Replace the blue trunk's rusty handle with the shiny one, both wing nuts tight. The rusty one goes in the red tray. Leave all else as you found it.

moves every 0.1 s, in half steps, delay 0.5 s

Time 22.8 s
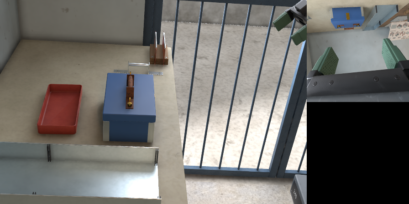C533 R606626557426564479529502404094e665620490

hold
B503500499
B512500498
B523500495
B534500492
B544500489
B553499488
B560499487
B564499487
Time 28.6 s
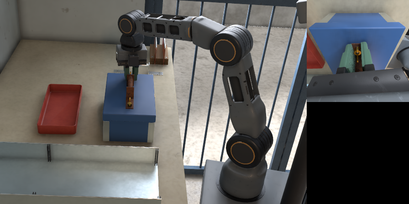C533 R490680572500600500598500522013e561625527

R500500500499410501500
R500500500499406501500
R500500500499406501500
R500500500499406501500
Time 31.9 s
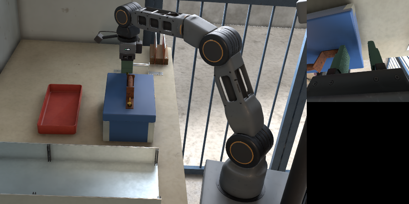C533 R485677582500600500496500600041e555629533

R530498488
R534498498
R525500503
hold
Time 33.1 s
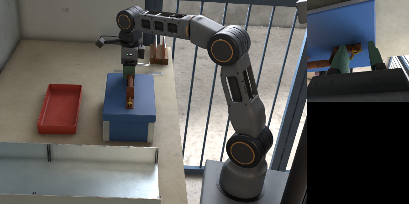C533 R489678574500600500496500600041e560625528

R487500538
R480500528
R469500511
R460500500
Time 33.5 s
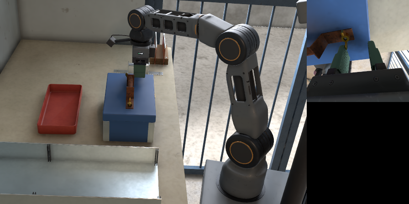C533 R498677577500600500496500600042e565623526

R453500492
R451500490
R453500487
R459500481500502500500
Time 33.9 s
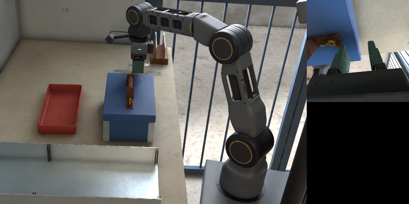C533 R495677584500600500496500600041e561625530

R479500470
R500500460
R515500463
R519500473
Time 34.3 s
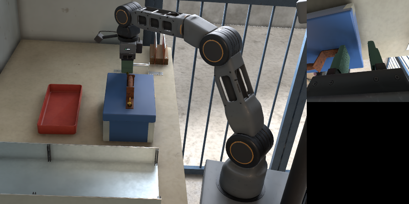C533 R486677582500600500496500600041e555629533

R530500488
R538498499
R547498508
R551498509
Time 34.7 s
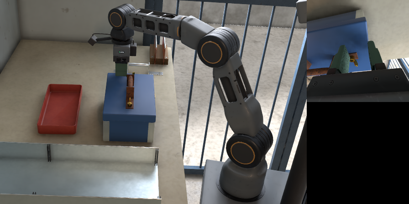C533 R483677576500600500497500600041e553629531

R548498512
R539500520
R519500531
R502500540500502500500
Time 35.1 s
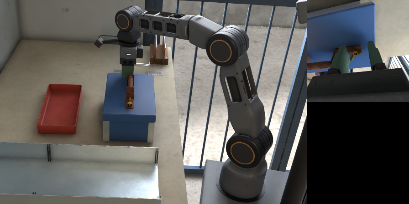C533 R489677574500600500497500600041e559626528

R487500538
R480500528
R469500511
R462500501
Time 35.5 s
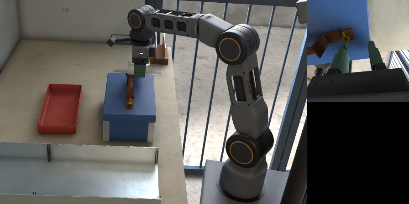C533 R498677577500600500497500600042e565623526

R455500494
R449500491
R453502487
R459502481
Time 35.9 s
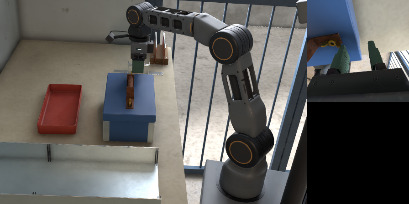C533 R495677584500600500498500600041e562625530

R479500470
R498498460
R513498462
R520498472
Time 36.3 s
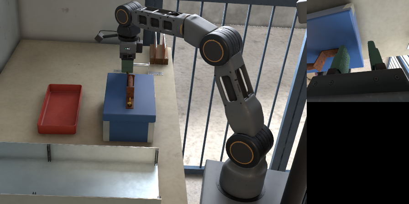C533 R486677582500600500498500600041e555628533

R530500488
R538500499
R547500508
R552498510
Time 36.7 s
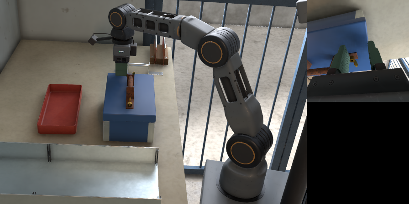C533 R483677576500600500498500600041e553629531

R548498512
R539500517
R521500530501502499500
R501500541
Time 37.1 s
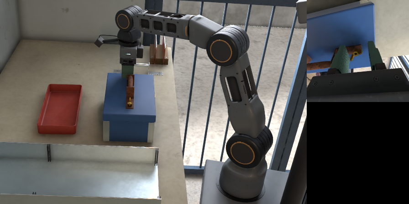C533 R489677574500600500498500600041e559626528

R488500539
R480500528500500500500
R470500510
R462500501
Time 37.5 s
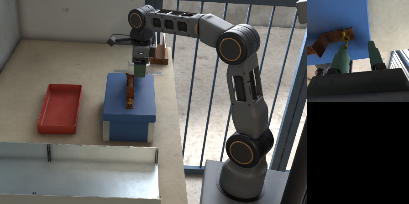C533 R498677577500600500498500600042e565623526

R453500495
R449500491
R453500487
R459500481
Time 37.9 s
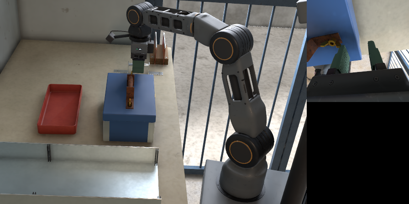C533 R496677584500600500498500600041e562625530

R479500470
R499500462
R512498463
R517500472
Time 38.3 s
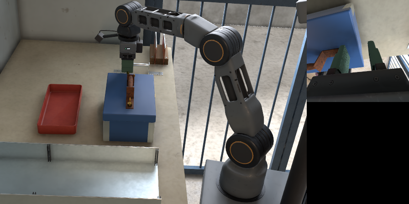C533 R486677582500600500498500600041e555628533

R530500488
R537500498
R531508495500502500500
R517516489
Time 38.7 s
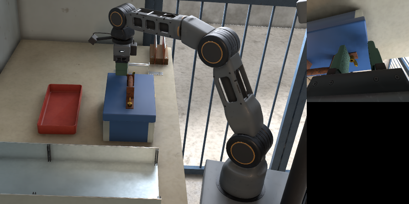C533 R483677576500600501498499600041e554629531

R507512490
R503504497
hold
hold
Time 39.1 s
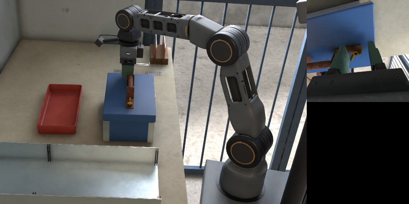C533 R489677574500600500499500600041e559626528

R500500500500510500460
R500500500500520500500
R500500500500516500500
hold
hold
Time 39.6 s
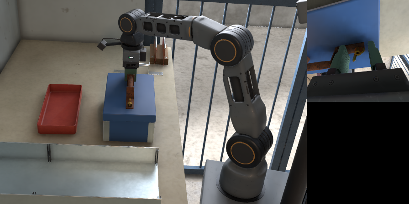C533 R490679572500600500499500600041e561624526

hold
hold
hold
hold
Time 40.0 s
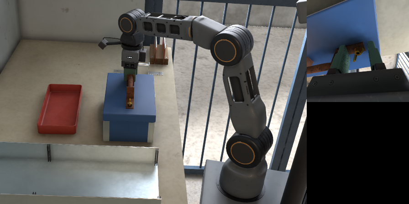C533 R490679572500600500509500600036e561624526

hold
R500496500
R500494500
hold
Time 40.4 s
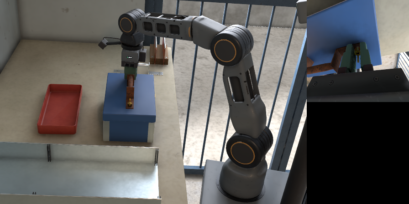C533 R490679572500600500509500600013e561624526

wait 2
R500494500
R500490500
R492486500500492500500
R477484500500482500500
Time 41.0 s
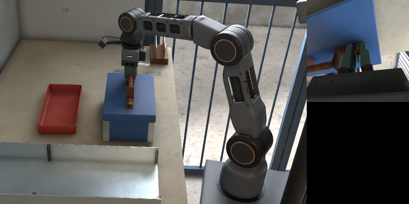C533 R490678572500600500509500600013e562624526

R463490500500470500500
R453498498500462500500
R456506498500464500500
R466514500500472500500
R480520500499482501500
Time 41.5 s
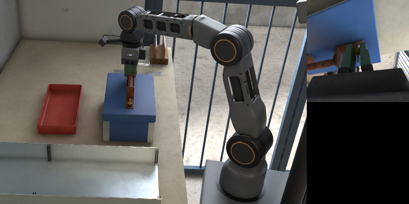C533 R490677572500600500507500600013e561625526

R492524500
R499518499
R500512500500500500517
hold
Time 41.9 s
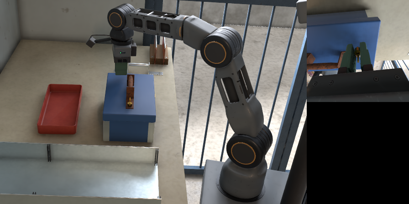C533 R481676572500600500483500598013e554628529

R500502500
hold
hold
hold
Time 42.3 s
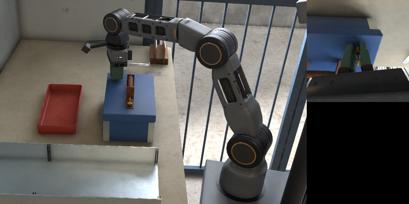C533 R479680572500600500475500597013e552629530

hold
hold
R500492500500500500511
R500480500500502500500
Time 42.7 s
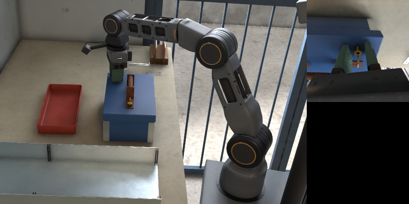C533 R478681572500600500475500597030e552629530

R500462500500512500500
R501448496500526500500
R506446483500546500500
R510450468501564499500
R518464444501574499500
R523482421500578500500
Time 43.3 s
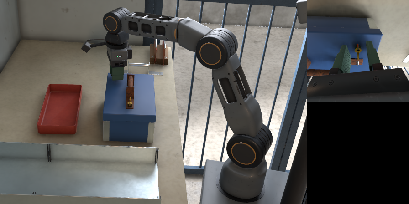C533 R478678572500600500476500597039e552629530

R529492407500580500500
R532498404499582499500
R531502403499580499500
R531502406500580500500
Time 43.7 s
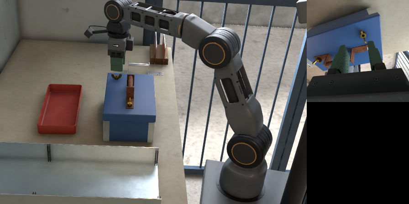C533 R480667567500600500514500599041e554628528

R526506418500576500500
R520510438499566499500
R512512463499548499500
R506510480499532499500
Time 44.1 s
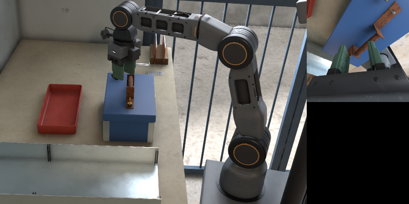C533 R487666547500600500567500574041e564622519

hold
R499502499500504500500
hold
hold
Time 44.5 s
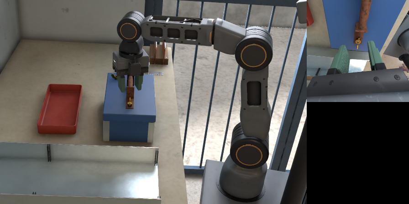C533 R492667531500600500595500531041e574620514

R500508500
R500518500
R500530500
R500538500500502500500
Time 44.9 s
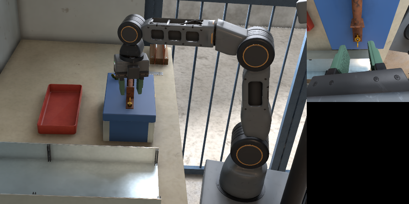C533 R492668530500600500598500521041e575620513

R500540500
R500536500499500501460
R500526500
R500514500500500500500
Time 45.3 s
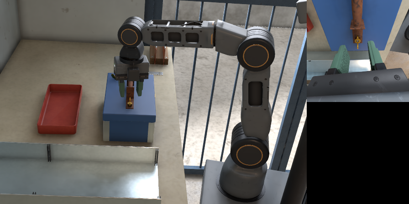C533 R492671530500600500598500521041e575620513

R500506500
hold
hold
hold
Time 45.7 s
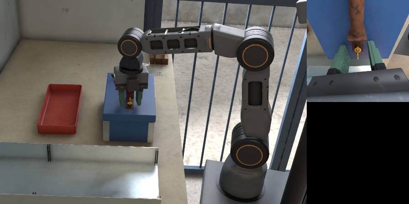C533 R492679530500600500598500520041e574620513

hold
R500500500500494500500
R500500500500462500500
R500500500500426500500
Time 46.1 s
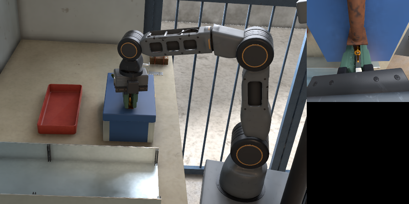C533 R492680530500600500598500520013e574620513

R500500500500408500500
R500500500500404500500
R500500500499406501500
R500500500499406501500
R500500500499406501500
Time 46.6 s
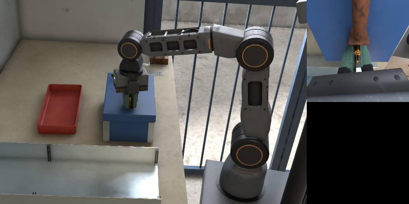C533 R492680530500600500595500531012e574620513

R500500500499412501529
R500500500499444501500
hold
hold
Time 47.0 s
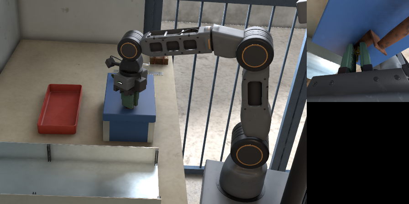C533 R492680530500600500553500585012e574620513

hold
R500500500500500500500
hold
hold
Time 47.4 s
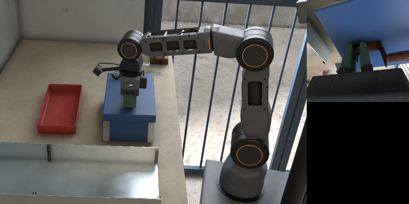C533 R492680530500600500498500600012e574620513

hold
hold
R485490490
R468482478
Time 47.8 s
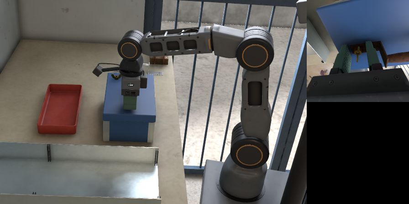C533 R492680530500600500496500600038e574620513

R459488476
R462496478
R480500472
R499500462
R515498463
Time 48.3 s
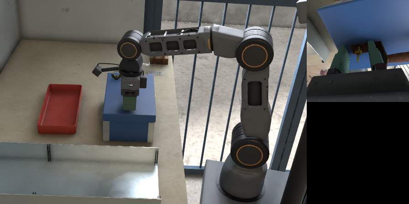C533 R491679529500600500496500600041e573620513

R521498473
R531500489
R538500499
R545500506
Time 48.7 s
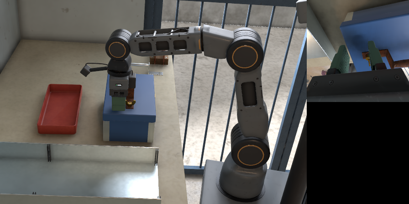C533 R484678523500600500496500600042e567621513

R549498510
R548498515
R539500520
R519500531
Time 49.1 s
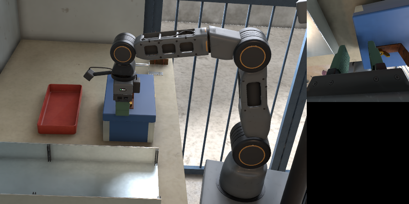C533 R488678518500600500496500600041e572620512

R500500540
R488500537
R480500528
R469500511
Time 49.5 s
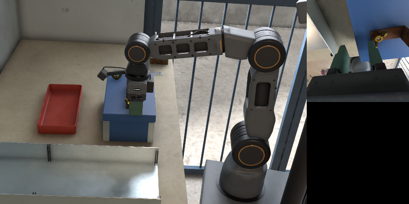C533 R498678520500600500496500600041e582619512

R465500501
R475500497
hold
hold
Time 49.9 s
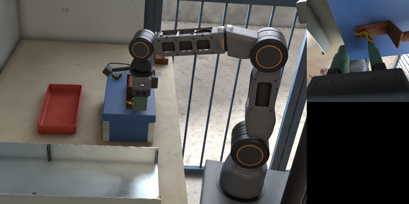C533 R499678527500600500496500600041e582619512

hold
R479500496
R459500490
R452502485
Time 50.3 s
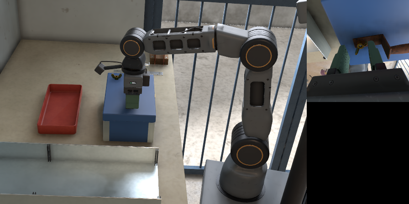C533 R493678528500600500496500600041e576620513

R461500483
R480500472
R499500462
R513498462
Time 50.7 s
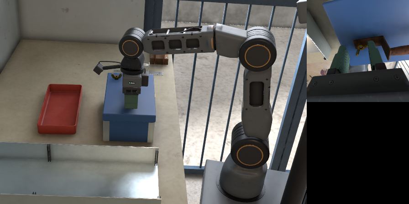C533 R492677528500600500496500600041e574620513

R520498472
R530500488500502500500
R537500500
R547500508
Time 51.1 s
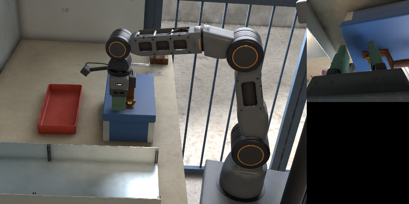C533 R484678523500600500496500600042e567621513

R549500510
R547498513
R539498520
R521498530
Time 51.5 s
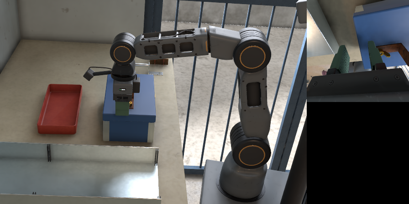C533 R488677518500600500497500600041e572620512

R501500538
R487500538500502500500
R480500528
R470500512
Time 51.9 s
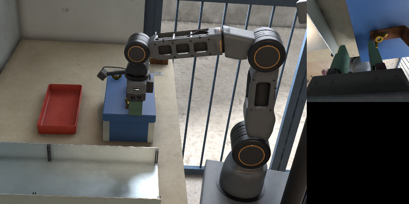C533 R498677520500600500497500600041e581619512

R462500501
R453500492500500500500
R449500491
R453502487
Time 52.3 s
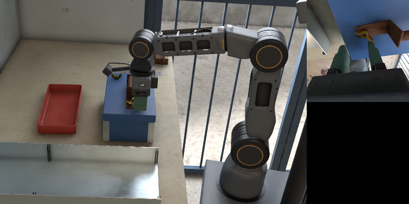C533 R499677527500600500497500600041e582619512

R459500481
R479500470
R499500462
R515500463
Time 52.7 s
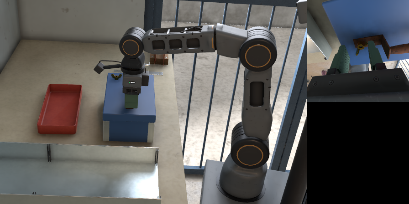C533 R492677528500600500498500600041e574620513

R520498472500502500500
R528498489
R538500499
R547500505
